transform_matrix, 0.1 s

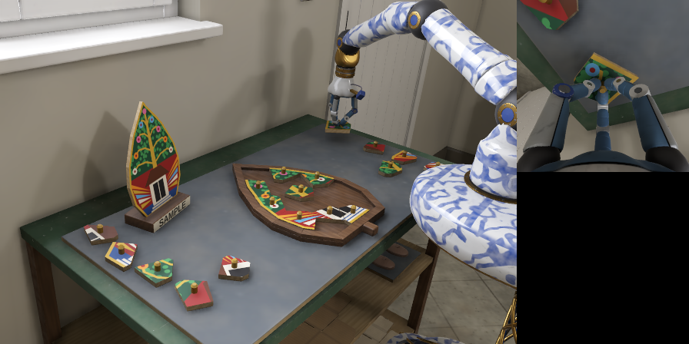R 626 -244 78, 0 0 -100, 79 62 0, 7, tips 0 -12 146, 10 6 146, -10 6 146. Base. Camera -149 1094 653, 56 -69 -45, -75 -65 6
matrix: -0.616 0.788 -0.004 0.626 0.788 0.616 0.002 -0.244 0.004 -0.002 -1.000 0.078; gripper: 0.007; thumb: 0.000 -0.012 0.146; index: 0.010 0.006 0.146; middle: -0.010 0.006 0.146
base: 0.000 0.000 0.000

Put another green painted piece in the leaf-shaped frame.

matrix: -0.530 0.848 -0.003 0.625 0.848 0.530 0.002 -0.215 0.004 -0.002 -1.000 0.088; gripper: 0.000; thumb: 0.000 -0.005 0.142; index: -0.001 -0.001 0.140; middle: 0.001 -0.001 0.140
